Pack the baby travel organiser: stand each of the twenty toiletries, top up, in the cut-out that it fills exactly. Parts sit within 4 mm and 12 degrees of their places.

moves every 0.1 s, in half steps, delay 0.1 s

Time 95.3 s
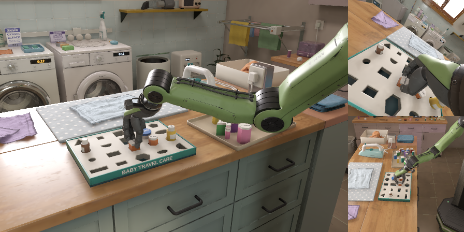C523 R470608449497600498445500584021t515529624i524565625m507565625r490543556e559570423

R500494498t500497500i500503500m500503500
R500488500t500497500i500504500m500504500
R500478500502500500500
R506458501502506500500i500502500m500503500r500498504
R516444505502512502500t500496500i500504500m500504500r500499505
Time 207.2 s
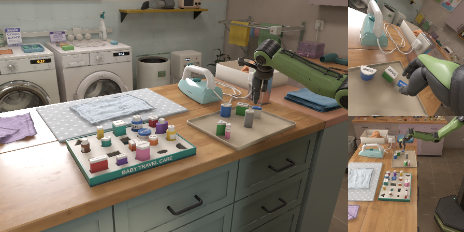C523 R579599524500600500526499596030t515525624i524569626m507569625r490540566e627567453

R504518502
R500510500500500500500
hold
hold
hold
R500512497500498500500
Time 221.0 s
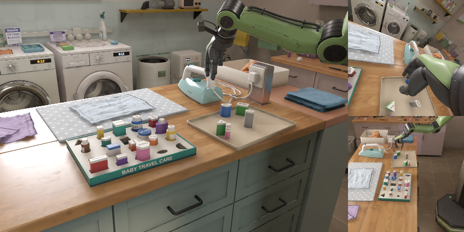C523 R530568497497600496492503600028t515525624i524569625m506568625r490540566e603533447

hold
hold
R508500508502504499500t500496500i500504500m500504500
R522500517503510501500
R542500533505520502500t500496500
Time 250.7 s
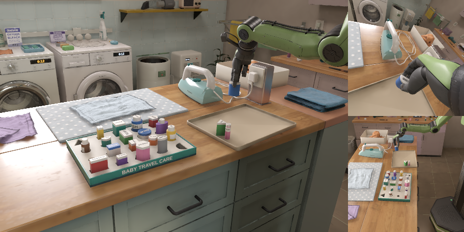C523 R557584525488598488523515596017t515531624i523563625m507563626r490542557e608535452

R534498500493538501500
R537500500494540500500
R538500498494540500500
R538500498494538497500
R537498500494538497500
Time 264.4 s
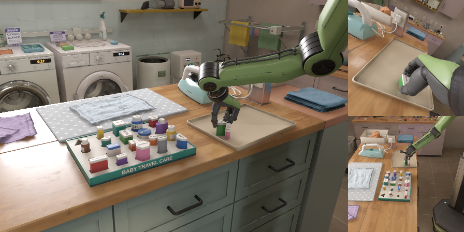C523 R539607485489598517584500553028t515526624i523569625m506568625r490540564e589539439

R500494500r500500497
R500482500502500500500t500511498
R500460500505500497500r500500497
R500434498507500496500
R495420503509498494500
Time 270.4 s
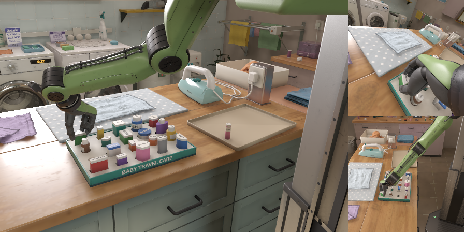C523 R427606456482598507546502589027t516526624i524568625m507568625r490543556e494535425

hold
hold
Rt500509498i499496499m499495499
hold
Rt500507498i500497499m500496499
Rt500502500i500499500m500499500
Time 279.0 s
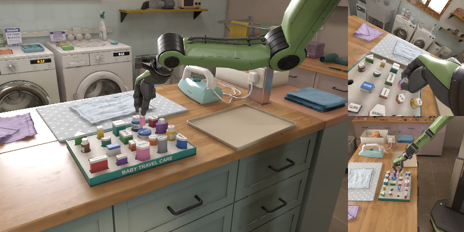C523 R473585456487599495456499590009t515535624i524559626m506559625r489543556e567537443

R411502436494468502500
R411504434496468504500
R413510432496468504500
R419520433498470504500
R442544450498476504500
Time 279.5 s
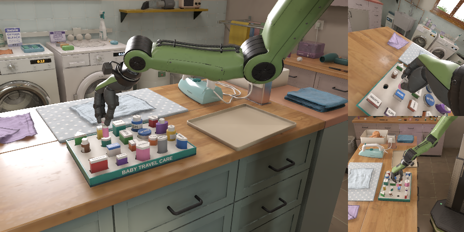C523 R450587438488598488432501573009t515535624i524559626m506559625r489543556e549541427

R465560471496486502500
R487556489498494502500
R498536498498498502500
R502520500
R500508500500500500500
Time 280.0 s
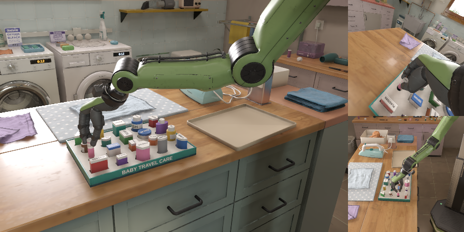C523 R443599433488598484425501566009t515535624i524559626m506559625r489543556e541540419

R500504500
hold
hold
hold
R502500500502498500500
R502502498504494500500
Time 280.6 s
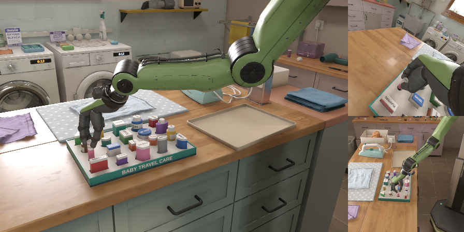C523 R443600433488598484425501566009t515535624i524559626m506559625r489543556e541540419

R502504498504492500500
R502508498
R500510500
R500510500500498500500
R500510500
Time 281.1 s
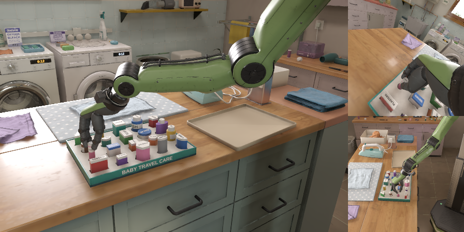C523 R443601433489598486422500563009t515535624i524559626m506559625r489543556e541540419

R500510500t500511497
R500508500
R500510498500498500500
R500510498
R500510500
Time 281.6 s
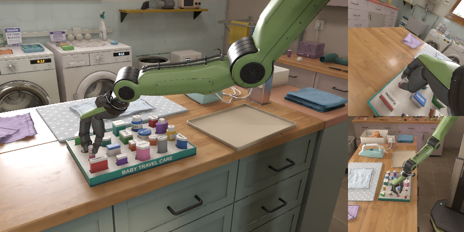C523 R443604432489598486421500562009t515535624i524558625m506559625r489543556e540540418

R500508500
hold
hold
Rt501508497i499495498m500496498
R500500500t500503499i500498499m500499499
R500498500t500499500i500501500m500501500
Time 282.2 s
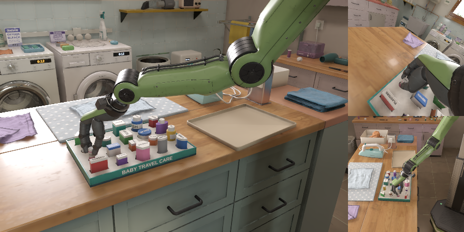C523 R443605432489598486421500562009t515535624i524558625m506559625r489543556e540540418

R500496500t500498500i500502500m500502500
R500488500t500497500i500504500m500503500
R502476500502500502500t500496500i500504500m500504500
R502454500t500496500i500505500m500504500r500498504
R500432500504502500500t501496500m500503500r501497506
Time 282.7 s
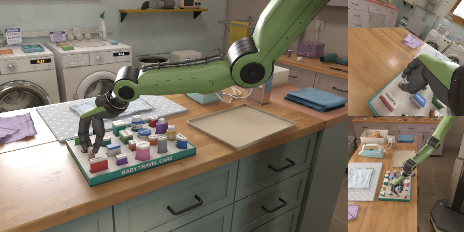C523 R443603432488598486421499562016t514531624i524562625m506563625r489543556e541541419

R500410502504504500500t501489500i500511500m500510500r501497507
R506404506506504500500t501482500i500518500m500518500r501499506
R527422531508506502500t500483500i500517500m500517500
R551446558512510505500
R569472573512510507500
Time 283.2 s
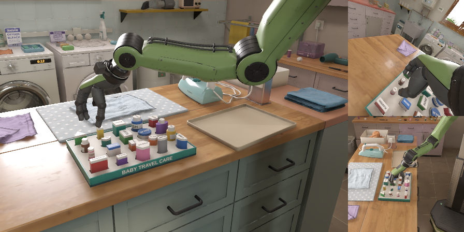C523 R445582435487599492424495564051t515514625i524580626m506580625r490540565e545540425

R575490575512508507500r500500501
R573498567512506507500
R566500553510502506500
R552500536508500504500
R535500521
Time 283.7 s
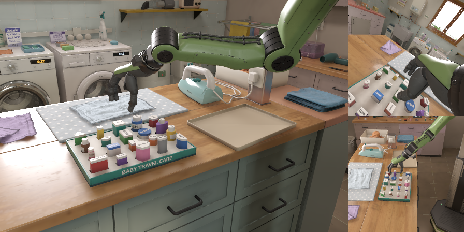C523 R464578454480598504429483568060t515509624i524584625m506584625r490540566e565536443

R516500509502500500500
hold
hold
hold
hold
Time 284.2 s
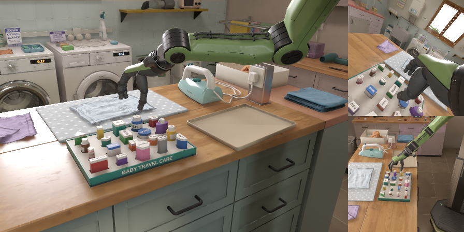C523 R468578457480598506429481568060t515509624i524584625m506584625r490540566e570534447

hold
hold
hold
hold
hold
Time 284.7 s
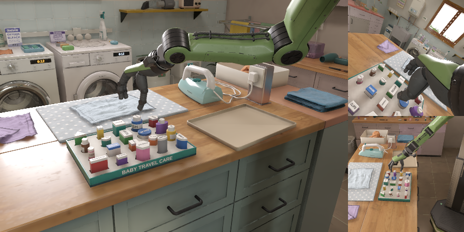C523 R468578457480598506429481568060t515509624i524584625m506584625r490540566e570534447

hold
hold
hold
hold
hold
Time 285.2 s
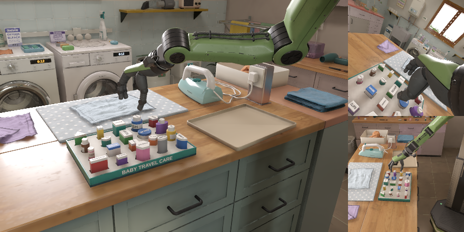C523 R468578457480598506429481568060t515509624i524584625m506584625r490540566e570534447

done
